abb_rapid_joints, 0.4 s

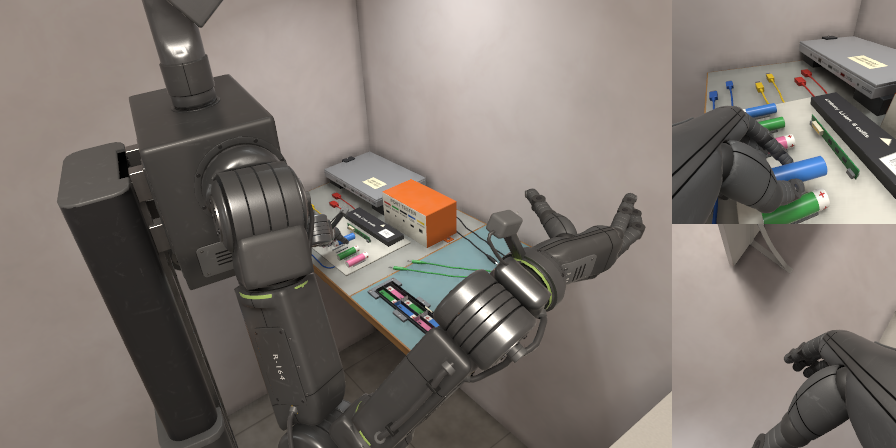R joints -5 20 55 137 82 -65 73, 394 -366 502, 61 78 13, 79 -60 -9, 81, tips 13 -10 103, 18 89 104, 3 90 105, -11 90 102, -24 88 86. L joints -25 11 -3 109 -42 -67 133, 361 354 53, 63 10 -77, 17 -99 0, 5, tips 13 -27 104, 14 -53 105, 5 -36 54, -8 -34 49, -18 -34 44. Torso joints 866. Base. Camera -10 -726 805, 27 81 -52, 92 -38 -12
T_ROB_R: MoveAbsJ [-4.7,19.9,55.1,136.5,81.8,-65.3,72.8], vmax, fine, tool0;
T_ROB_R: g_MoveTo 80.6;
T_ROB_R: Set_thumb [12.5,-10.3,103.3];
T_ROB_R: Set_index [17.8,89.0,104.3];
T_ROB_R: Set_middle [3.3,89.6,105.3];
T_ROB_R: Set_ring [-10.6,89.9,102.2];
T_ROB_R: Set_little [-23.6,87.9,85.8];
T_ROB_L: MoveAbsJ [-24.6,10.8,-2.9,109.5,-42.2,-67.1,133.3], vmax, fine, tool0;
T_ROB_L: g_MoveTo 4.9;
T_ROB_L: Set_thumb [12.8,-27.3,104.1];
T_ROB_L: Set_index [13.7,-53.2,105.0];
T_ROB_L: Set_middle [5.0,-36.4,54.2];
T_ROB_L: Set_ring [-8.3,-33.9,49.0];
T_ROB_L: Set_little [-18.1,-33.8,44.4];
Set_torso [866.3];
Set_base [0.0,0.0,0.0];

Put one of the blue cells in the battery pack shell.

T_ROB_R: MoveAbsJ [-4.8,19.8,55.1,136.5,81.9,-65.3,72.7], vmax, fine, tool0;
T_ROB_L: MoveAbsJ [-26.2,14.0,-12.1,116.7,-41.9,-65.4,123.8], vmax, fine, tool0;
T_ROB_L: g_MoveTo 0.0;
T_ROB_L: Set_thumb [14.0,-38.6,100.5];
T_ROB_L: Set_index [15.0,-42.6,101.5];
T_ROB_L: Set_middle [5.0,-37.4,53.2];
T_ROB_L: Set_ring [-8.3,-34.7,48.2];
T_ROB_L: Set_little [-18.2,-35.4,42.7];
Set_base [0.1,0.0,0.0];
